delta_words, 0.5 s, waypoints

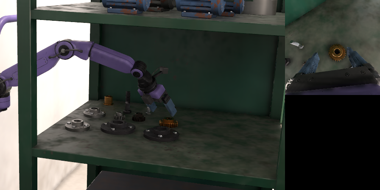R 100 472 1762, 46 78 42, 72 -5 -69, 91. Camera 1514, 1 23 97, 100 -5 0

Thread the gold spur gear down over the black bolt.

R right 28 down 2 away 2 tipaway 1 cw 4 tipleft 3 close 3
